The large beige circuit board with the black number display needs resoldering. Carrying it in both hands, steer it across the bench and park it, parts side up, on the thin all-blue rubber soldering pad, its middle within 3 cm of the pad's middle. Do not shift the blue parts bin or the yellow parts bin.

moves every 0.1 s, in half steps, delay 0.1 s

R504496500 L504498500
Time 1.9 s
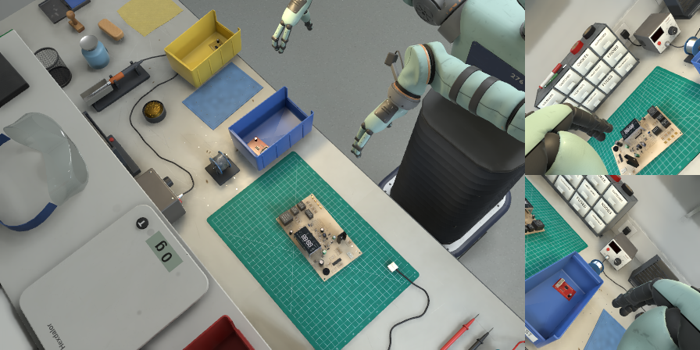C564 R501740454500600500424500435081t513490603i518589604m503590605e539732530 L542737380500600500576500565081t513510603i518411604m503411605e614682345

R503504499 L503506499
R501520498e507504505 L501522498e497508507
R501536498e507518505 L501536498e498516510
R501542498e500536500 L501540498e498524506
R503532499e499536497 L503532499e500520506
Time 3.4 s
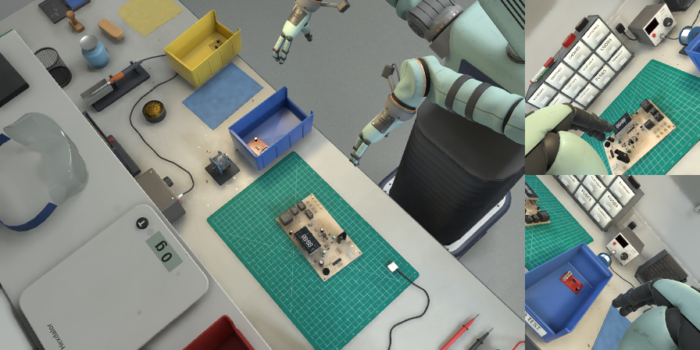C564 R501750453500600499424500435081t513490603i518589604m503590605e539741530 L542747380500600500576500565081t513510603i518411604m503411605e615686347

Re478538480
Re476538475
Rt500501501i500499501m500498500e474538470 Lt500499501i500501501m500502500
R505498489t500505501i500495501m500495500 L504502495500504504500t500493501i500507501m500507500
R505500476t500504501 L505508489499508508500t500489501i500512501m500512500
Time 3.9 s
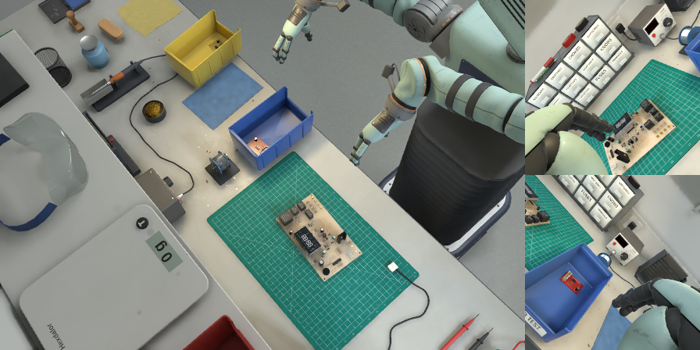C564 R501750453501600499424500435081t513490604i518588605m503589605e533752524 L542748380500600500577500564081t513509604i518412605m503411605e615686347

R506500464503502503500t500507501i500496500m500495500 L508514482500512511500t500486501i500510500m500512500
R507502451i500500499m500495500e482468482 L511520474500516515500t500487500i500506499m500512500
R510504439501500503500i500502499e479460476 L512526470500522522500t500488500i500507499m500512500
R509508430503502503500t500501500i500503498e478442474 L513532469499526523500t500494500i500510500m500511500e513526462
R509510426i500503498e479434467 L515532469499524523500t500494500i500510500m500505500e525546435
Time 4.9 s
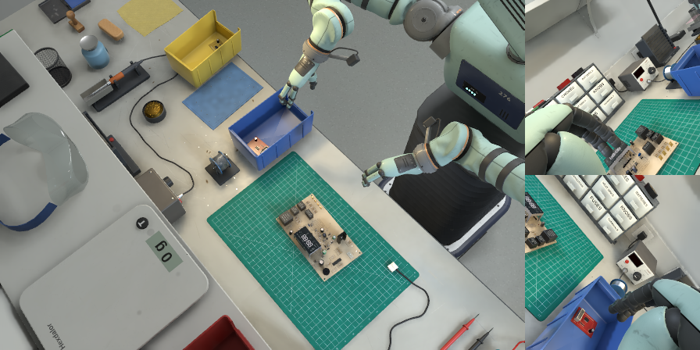C564 R504756420497600505422501438068t513500605i517581607m503580605e519734505 L546763367463593506589534530033t513483604i518437605m504437605e628705319

R511518416502502505500 L526534485499526528500t499505500i500497500m500498500
R512518418503502503500i501503498 L529532488499524528500
R511520420503502503500i501503498e479526405 L530532491499524528500t500506501
R509522420t500503500i500506498m500499500e487530406 L530534495499526530500
R510526422501502503500t500514501i500498500m500495500e494528411 L534536501499526530500
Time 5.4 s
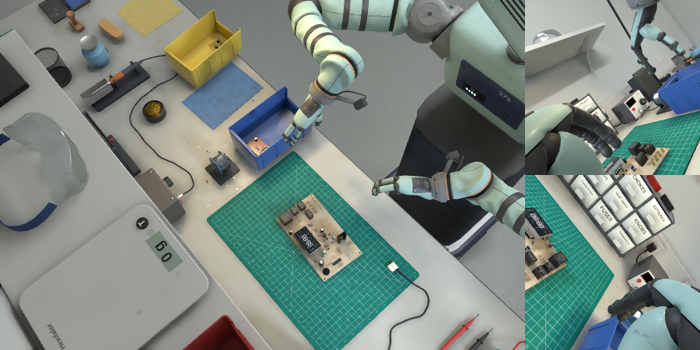C564 R506762397494599509420501439070t513498605i518579607m503581605e509741478 L552773364443581516582556509038t513485604i518436605m504435605e641726306

R510528424503502503500t501526500i500490501m500491500e499526413 L535536504499524530500
R509526426503500503500t501527498i500487501m500491499e504526417 L538536507499524530500
R508526428501500503500t500489499i500508498m500504500e510528424 L540538512499524530500e556582499
R507528436501502503500i500514497 L543538518499522530500
R506526444t499479500i500512497m500510501 L543540522497520529500
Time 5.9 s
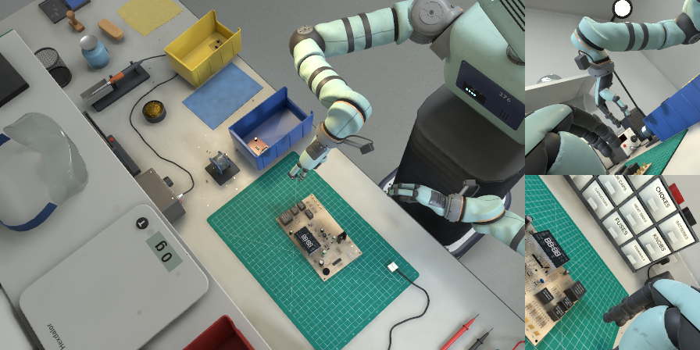C564 R508770375492599513420501440046t513514606i517571608m503575605e509747455 L562783366428563530563577491038t513486604i518435605m504435605e658749302

R505524450499500502500t500495499i500502497m500498500 L542542524497518527500
R504522458499500502500t500496499i501504498m500501500 L538538524499516523500e527556513
R504520465 L533536524499512519500e511538511
R503514471500502500500 L525534523498510516500
R502510479 L520528519498508514500
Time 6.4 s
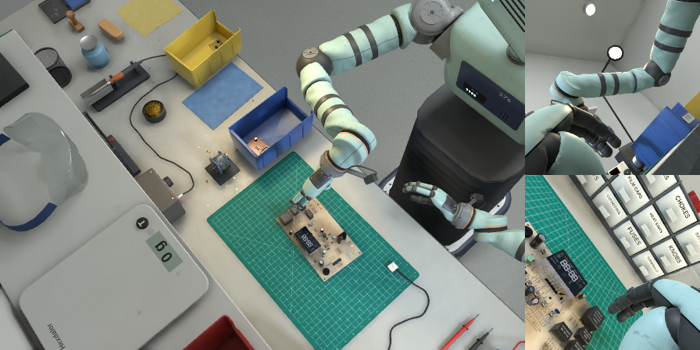C564 R509777362491599514419500441068t513499605i518579606m503580605e513752442 L572794372421547540544588482038t513486604i518435605m504435605e668767306

R503508486499500502500 L514522512
R503504493 L508512508500502504500
L502504505
R501498503500500500500
R501496503
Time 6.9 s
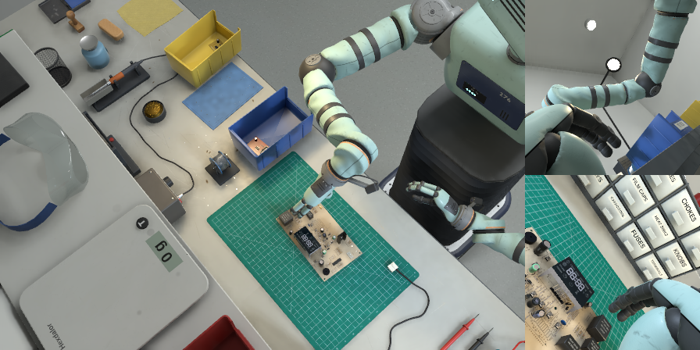C564 R509779359490598514419500442070t513498604i518580606m503581605e515753438 L575799374420542542538591481038t513486604i518435605m504435605e668771307

L501496503
R499498493t500505500i500496500m500495500
R493502475
R490506461t500505500i500496500
R488512452t500505500i500496500m500495500
R488520450t500505500i500496500m500495500
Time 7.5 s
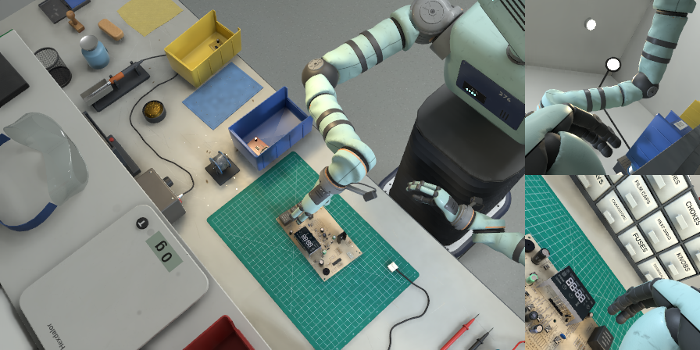C564 R508780354490598514419500442061t513503604i518577606m504576605e517753433 L575799374420542542538591481038t513486604i518435605m504435605e668771307

R490528455t500505500i500496500m500495500
R491532468t500505500i500496500m500495500
R495534481t500505500i500496500m500495500
R498528490t500504500i500496500m500495500
R499520497t500504500i500495500m500495500
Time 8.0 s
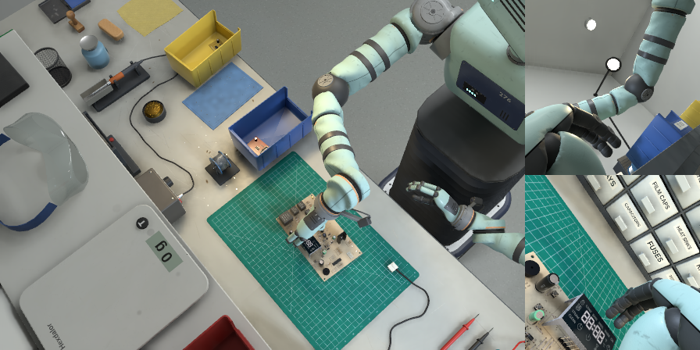C564 R505788342490598515419501442048t513509604i518571606m504569605e523756424 L575799374420542542538591481038t513486604i518435605m504435605e668771307

R501512503t500504500i500495500m500495500
Rt500504500i500495500m500495500
Rt500504500i500495500m500495500
Rt500504500i500494500m500495500
Rt500504500i500494500m500494500
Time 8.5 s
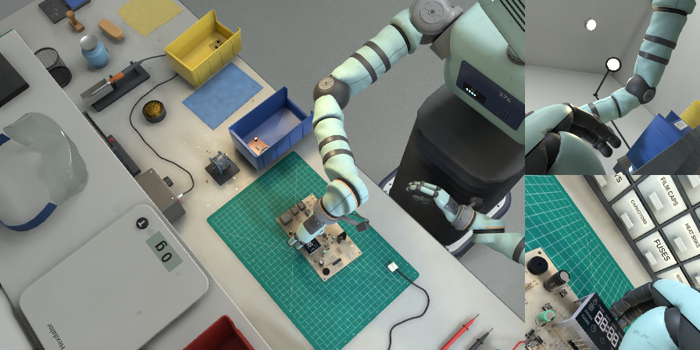C564 R505792342490598514419500442035t513515604i518564606m504562606e524758424 L575799374420542542538591481038t513486604i518435605m504435605e668771307

Rt500504500i500494500m500500499
Rt500499500i500494500
Rt500504499i500497499m500497499
Rt501512498i499493498m500493499
Rt501520495i499489496m500491498
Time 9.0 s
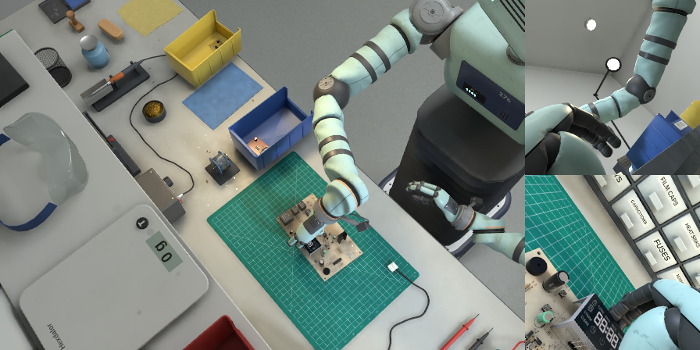C564 R505792342490598514419500442031t513516605i518558606m504561605e524758424 L575799374420542542538591481038t513486604i518435605m504435605e668771307

Rt502522494i499488496
R501496503i500487496m500492497
Rm500493498
Rt501519495
hold
hold
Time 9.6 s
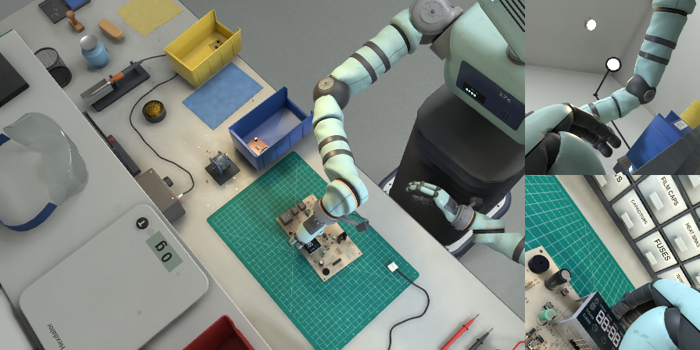C564 R505792342490598514419500442025t513519604i518556605m503557605e524758424 L575799374420542542538591481038t513486604i518435605m504435605e668771307

hold
R502492505
R504490506
hold
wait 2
R510498513500494500500
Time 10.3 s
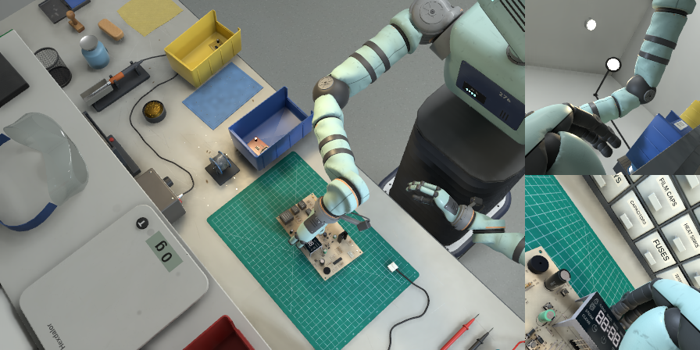C564 R505791342490599514419500442025t513519604i518556605m503557605e523758425 L575799374420542542538591481038t513486604i518435605m504435605e668771307

R521498524500486500500
R531496534500480500500
R543496544500474500500
R548496550501470498500
R551496554503466499500
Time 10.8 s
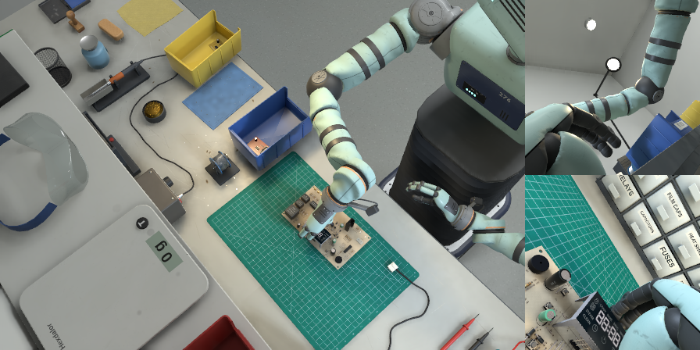C564 R512792349487598512428499430025t513519604i518556605m503557605e519761433 L575799374420542542538591481038t513486604i518435605m504435605e668771307

R553496554503466499500
R555498555501466498500
R554498557501466498500
R554496557503466499500
R552496552503468499500
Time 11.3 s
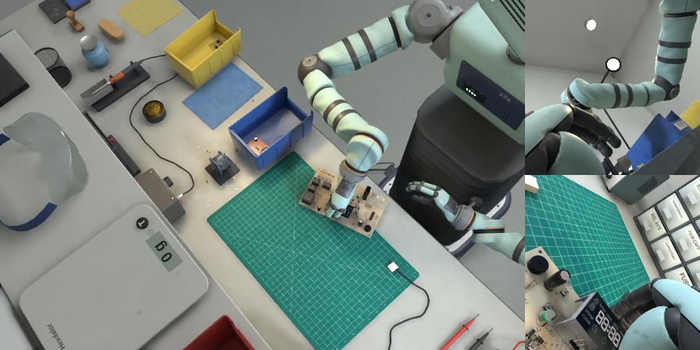C564 R526792363484598507454499411025t513519604i518556605m503557605e514764448 L575799374420542542538591481038t513486604i518435605m504435605e668771307

R547498548501472498500
R541498543501476498500
R533496535503480499500
R526496526503484499500i499488497m501492497
R517496518500490500500
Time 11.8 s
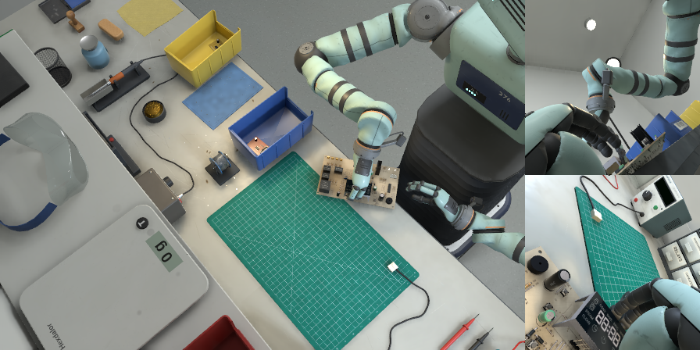C564 R538792375483598503479500402025t513519604i518556605m503557605e512765459 L575799374420542542538591481038t513486604i518435605m504435605e668771307

R510496508
hold
hold
hold
hold
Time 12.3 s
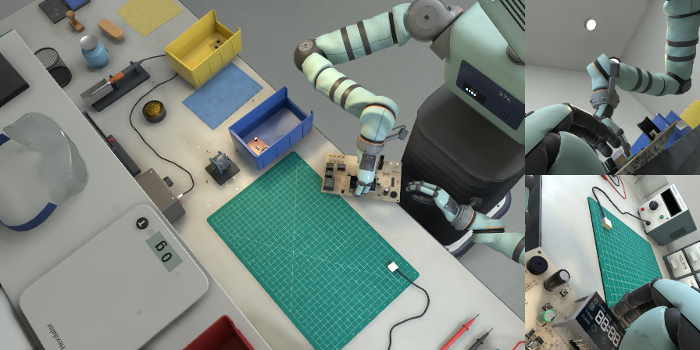C564 R540792377483598502483499401025t513519604i518556605m504557605e512765460 L575799374420542542538591481038t513486604i518435605m504435605e668771307

L485496511t500496500i500502500m500502500
L467496521t500494500i500505500m500504500
R501496503 L462498523t500494500
L466496520t500495500i500504500m500504500
L475496518t500496500i500504500m500504500
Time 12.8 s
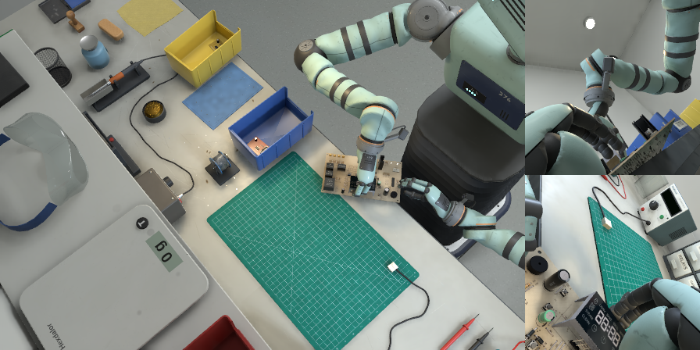C564 R540792377483598502483499401025t513519604i518556605m504557605e512765460 L569799377420542542538591481030t513481605i518439605m504438605e663775309

L484496513t500496500i500504500m500504500
L493496506t500496500i500504500m500504500
Lt500496500i500504500m500504500
L501498503t500496500i500504500m500504500
Lt500496500i500505500m500504500
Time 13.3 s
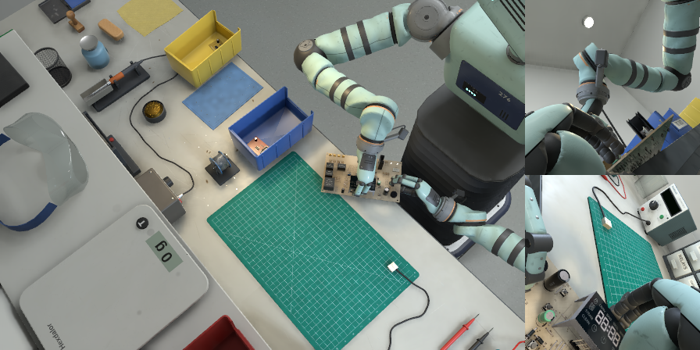C564 R540792378483598502483499401025t513519604i518556605m504557605e512765460 L564799380420542542538591481019t513475605i518445605m504444605e659778310

Lt499496500i500505500m500504500
Lt499496500i500505500m500504500
Lt500495500i500505500m500504500
Lt500500499i500500499m500504500
Lt500495499i500503499m500501500
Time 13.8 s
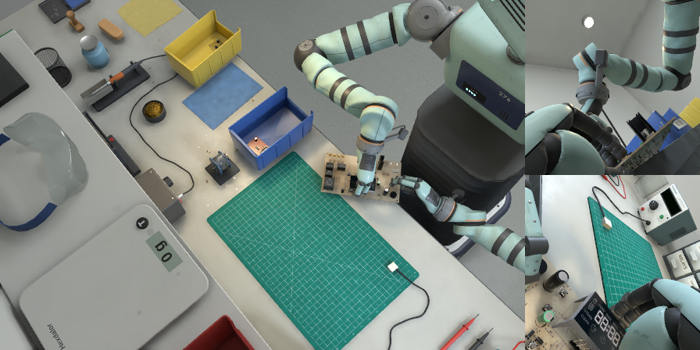C564 R540792378483598502483499401025t513519604i518557605m504557605e512765461 L564799380420542542538591481009t513471605i518450606m504449605e659778310

Lt501489496i500507497m500502498
Lt502483494i499511497m500504498
Li499510496m500505497
Li499510496m500505498
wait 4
L502496501
L504494502
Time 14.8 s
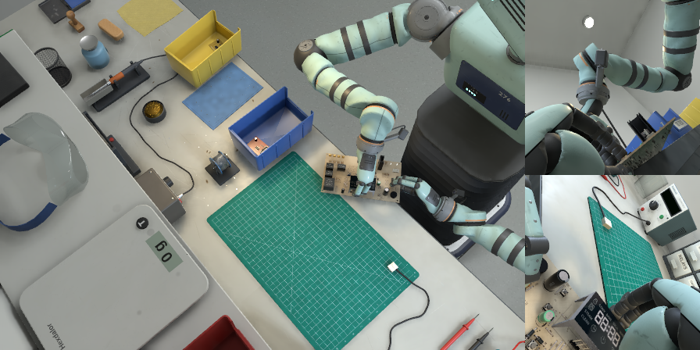C564 R540792378483598502483499401025t513519604i518557605m504557605e512766461 L564799380420542542537591481006t513469604i517451605m503450605e659778310

hold
L501498503
hold
R501492503 L501496503
R501482503 L501484503
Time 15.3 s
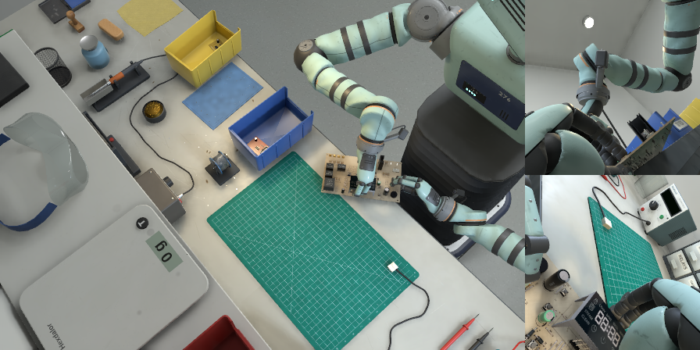C564 R540792378483598502483499401025t513519604i518556605m504557605e512765461 L564798380420542542537591481006t513469604i517451605m503450605e659778310

R501470503 L501472503
R499456508 L499458508497502501500
R495444513 L495446513497504501500e484476491
R489430521 L488434519500504500500e474472489
R483420532 L481426529500504500500e462474493
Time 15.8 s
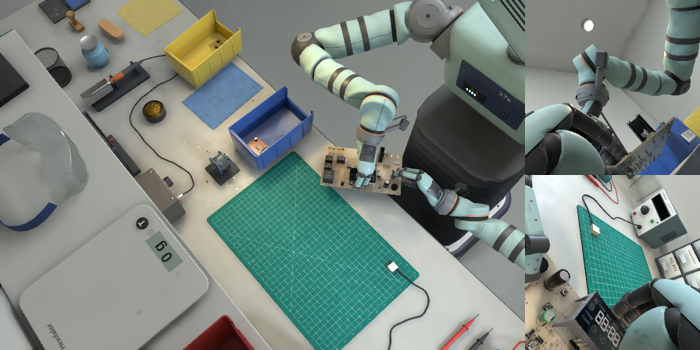C564 R539782379483598502483499401025t513519604i518556605m504557605e510759461 L563788382420542543537591480006t513469604i517451605m503450605e658774309

R474422541500502500500 L474426541499506502500e443472496
R466426551499504502500 L467430549499508502500
R456438560499504502500 L456442555497506501500
R449452566499504502500 L449454561497506501500e407476520
R447464571499506502500 L447468567497506501500e405480530
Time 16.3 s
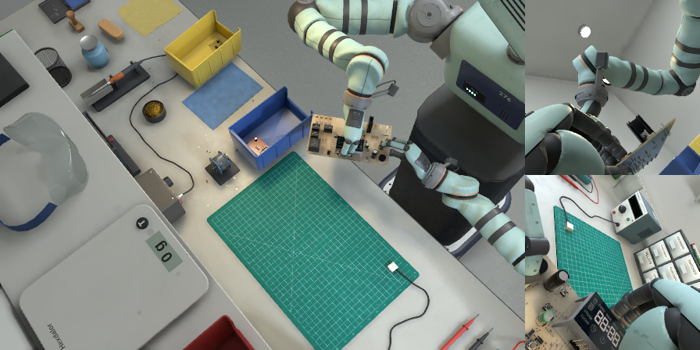C564 R529764393482598501481497402025t513519604i518556605m504557605e509744475 L553771394422541548534591477006t513469604i517451605m503450605e641767309

R445474575501506503500e525488592 L446478569497504503500e409488538
R448482578501504503500 L449486572e414496547
R450488579499506502500 L451490573497502501500e420498552
R455490577499506502500 L456492570497502501500e430500553
R463492574500504504500e557472582 L463494569499502502500t500485494e439500555
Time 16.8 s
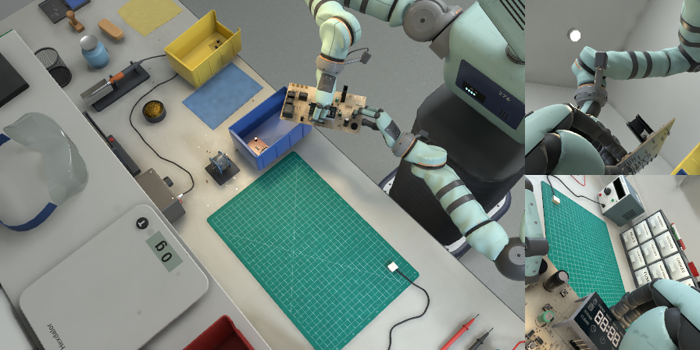C564 R514759414480598500476495403025t513519604i518556605m504557605e518738504 L538766414424541550532591473006t513469604i517451605m503450604e616764320

R468492573500504504500e543522563 L467496571499502502500e441500560
R466494581499504502500 L464498576497500503500e445502566
R463496589499506502500 L465500581e446504573
R466498592 L468502584499500502500e452504575
R471504592501506503500 L470508583499502502500
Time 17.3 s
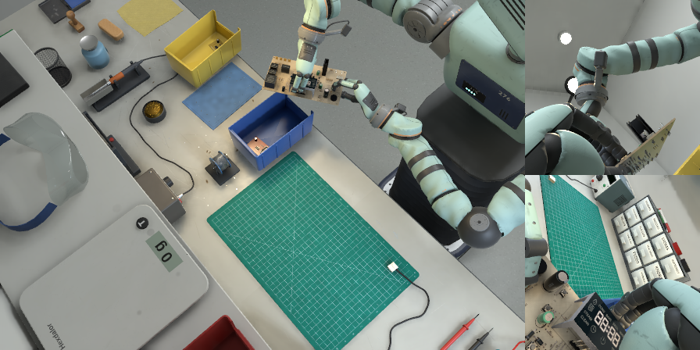C564 R503759436478597499473492404025t513519604i518556605m504557605e530749521 L527767436423540550529591472006t512469604i517452605m503450604e600764338

R472510588501506503500 L471512581497502501500
R473520582502506501500 L473522575497500501500e474510580
R472532573500506500500 L473534567e477500577
R473548556m500492497 L473550549497500501500e488508566
R477564536502504501500 L477566529e499526554
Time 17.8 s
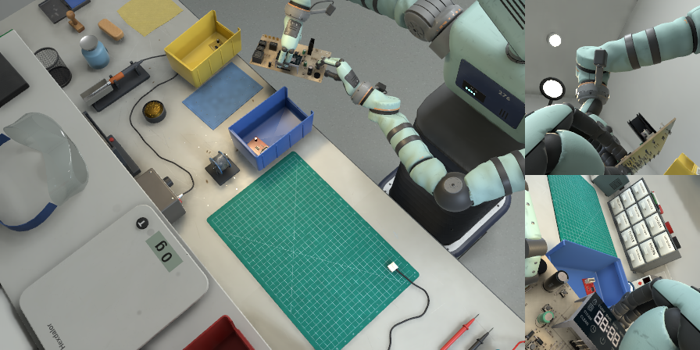C564 R494765458476597498469490406025t513519604i518556605m504557605e541768528 L518774457423540550527591470006t512469604i517452605m503450605e591767360

R482568517502504501500 L482570512499500502500e507534542
R488566504 L487568499e511538531
R493558497 L492560494498500499500e514536523
R496550494501502503500 L494552493
R499540493 L497544492
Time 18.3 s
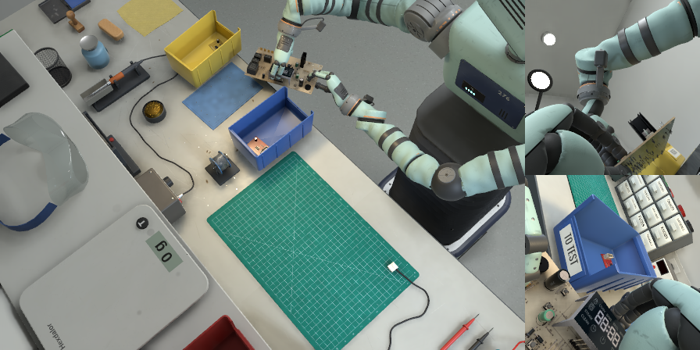C564 R489784461476597498467490406025t514519604i518556605m504557605e549785524 L513792459423539550526591469006t512469604i517452605m503450605e593776371

R500532494500500500500 L500536496
R502522496 L502526496t503485495
R503514499 L503518497
R504506500 L503508499
hold
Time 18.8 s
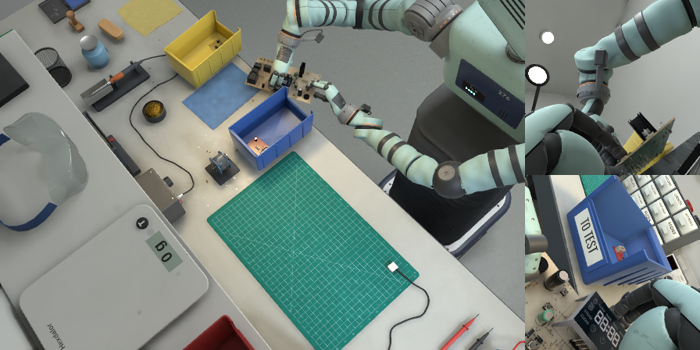C564 R488793460475597498467490406025t514519604i518556605m504557605e552792520 L512801458423539550526591469006t512469604i517452605m503450605e595780374

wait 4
R505494498
L504496500
hold
L503496499
hold
L503496499t501486495i500508497
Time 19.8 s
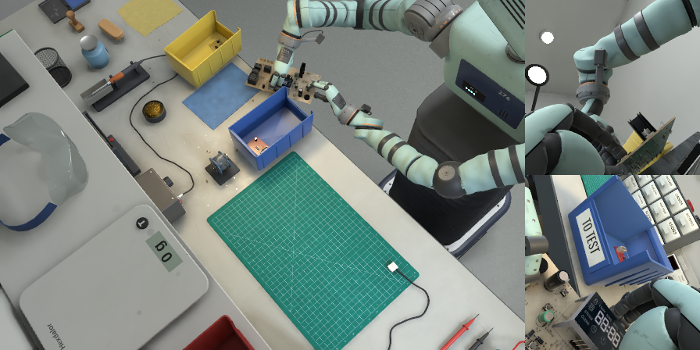C564 R489793460475597498467490406025t513519604i518556605m504557605e553792520 L513801458423539550527591469006t512469604i517452605m503450605e595780374

Lt501494498i500504499m500502499
L504496500t500501500i500499500m500499500
L507496499t500501500
L507496499t500501500i500498500m500498500
R498494499503496499500 L519496497t500502500i500498500m500498500
R494494500505488498500 L535496495t500504500i500496500m500496500
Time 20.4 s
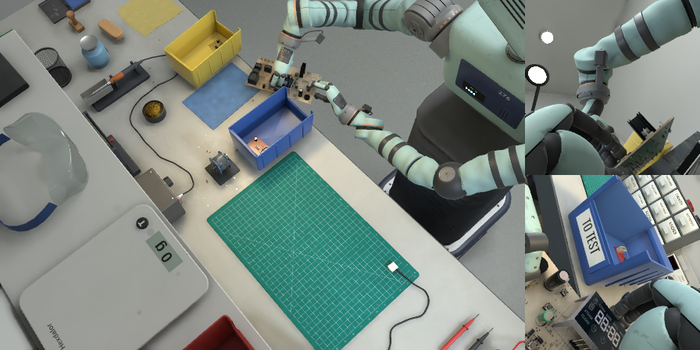C564 R488793460475597498467490406025t513519604i518556605m504557605e553792520 L514801458423540550527591469011t512471605i518449605m503448605e595780373

R487492499505478498500i499489497m500491496 L548496488t500510500i500491500m500491500
R484490498505472498500 L562496480t501513500i500488500m500488500
R478492495508468497500 L568498472i500490500m500491500
R474494494509466495500e454474481 L566498467
R473494491507466494500e452472476 L559496468t500503500
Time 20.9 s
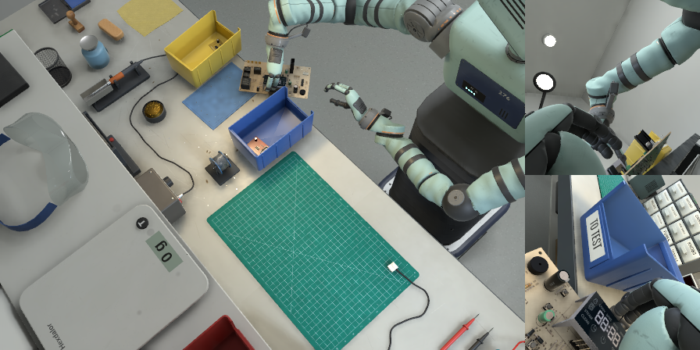C564 R483793459479598498491496400025t513519604i518556605m504556605e545786520 L528801452423540549527591469035t513484605i518437605m503436605e600786361

R472492489507466494500 L550496469
R469492487505468498500 L539496473
R465494486503466499500 L530498480
R463496485502466501500 L518498488
R462494482502466501500
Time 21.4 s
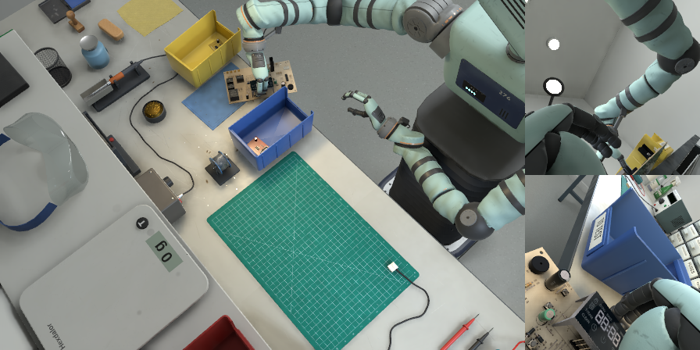C564 R474792456484599496524500403025t514519604i518556605m504556604e532777512 L539801445423540549527591469038t513486605i518436605m503436605e607788350

R459494479500466500500 L504496500
R455494477499466502500
R456494480501466503500
R458494481501466503500
R463492485499472502500
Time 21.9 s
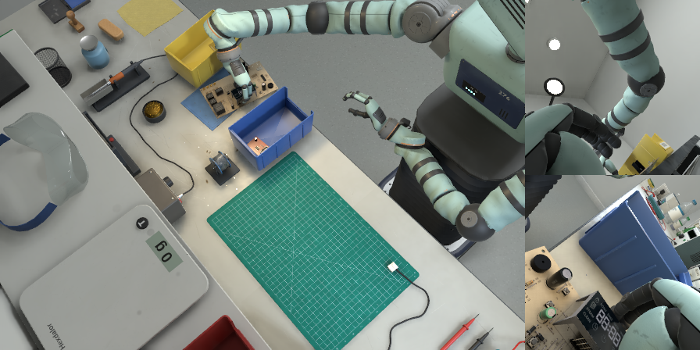C564 R461792450486599491555500416024t514519604i518556605m504556604e519769497 L539801445423540550527591469038t513486605i518436605m503436605e607789349

R470492488499476502500
R479492493501482503500
R487494495502488501500t499519495m500492497
R495494496502494501500
hold
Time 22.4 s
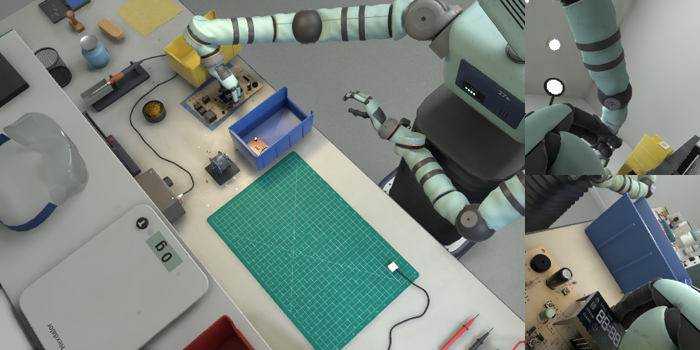C564 R453792447488599488569499428024t514519604i518556605m503556605e511758480 L539801445423540550527591469038t513486605i518436605m503436605e607789349

hold
hold
hold
R506494500
R508492501
hold
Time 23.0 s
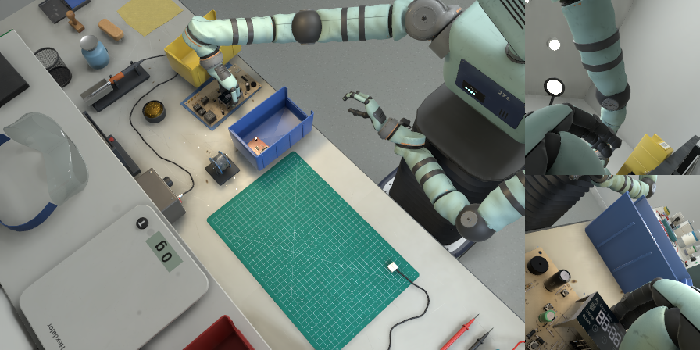C564 R453792447488599488569500428024t513519604i518556605m503556605e511758479 L539801445423540550527591469038t513486605i518436605m503436605e607789349

hold
R504494500499498502500
hold
R507494499500500500500t500513497i500492498m500494498
Rt500503500i500498500m500499500
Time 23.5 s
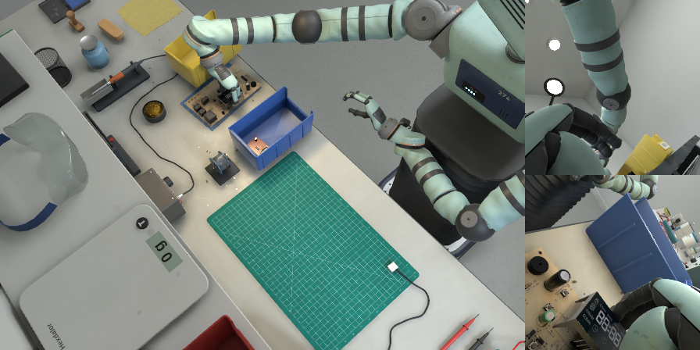C564 R453792447488598488570500428025t513519604i518556605m503556605e511758479 L539801445423540550527591469038t513486605i518436605m503436605e607789349

Rt500499500i500501500m500501500
Rt500499500i500502500m500501500
Rt500499500i500502500m500502500
Rt500498500i500502500m500502500
Rt500494500i500508500m500508500
Rt500491500i500511500m500512499
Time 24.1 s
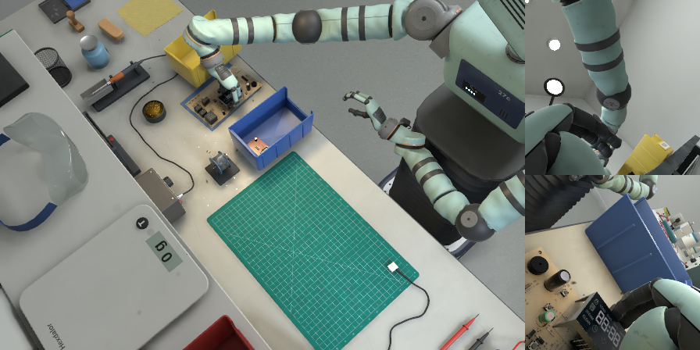C564 R454792447488598488570500428031t512516604i518560606m503560605e511758480 L539801445423540550527591469038t513486605i518436605m503436605e607789349

Rt500494500i500509500m500512499
Rm500506500
Rm501500500
hold
Rm500498500
hold
R504492500
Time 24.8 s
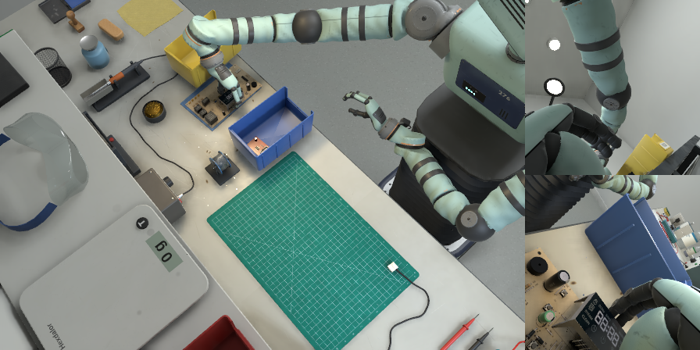C564 R454792447488598488570500428048t512509604i518570606m504570605e511758480 L539801445423540550527591469038t513486605i518436605m503436605e607789349

R504480502
R506464502500502500500
R507446503500504500500
R511430505500508500500
R516420513500512500500
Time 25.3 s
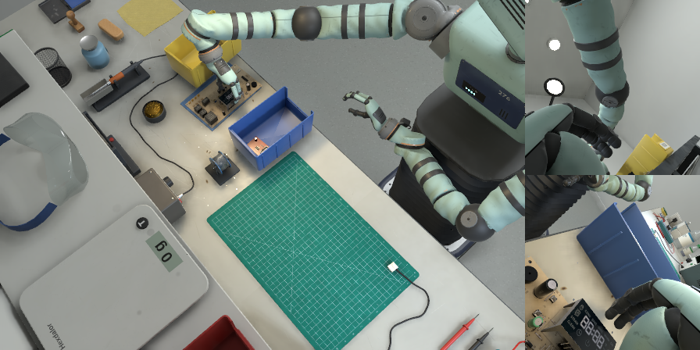C564 R454785447488599488569500427048t512509604i518570606m503570605e511755481 L539801445423540550527591469038t513486605i518436605m503436605e607789349

R524420521500514500500
R531430530499516502500
R537444537498516499500
R537458537498512499500
R533472531500508500500e517500542
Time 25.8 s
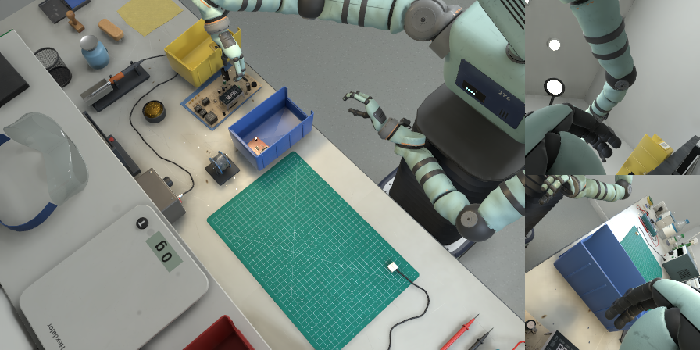C564 R460766454486598490558500419048t512509604i518570606m503570605e514749496 L539801445423540550527591469038t513486605i518436605m503436605e607789349

R529480525501506498500
R521488517499504497500
R513492510
R507496505500502500500
hold
